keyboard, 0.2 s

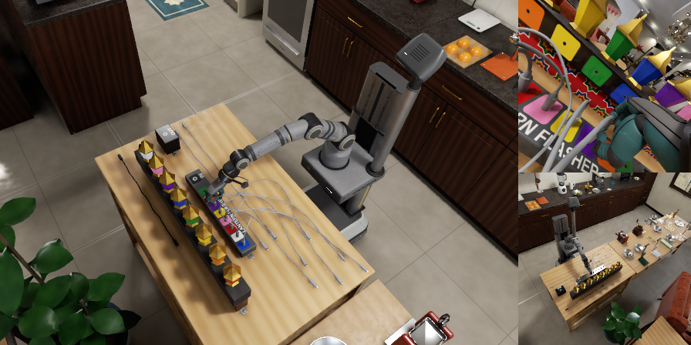R -108 1379 881, -8 99 -13, -88 -13 -47, 0, tips 14 29 89, 16 45 92, 5 38 53. Base. Camera 1444, 4 80 60, 100 -5 0

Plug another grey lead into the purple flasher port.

> z3 thumb 0 -2 0 index 0 2 0
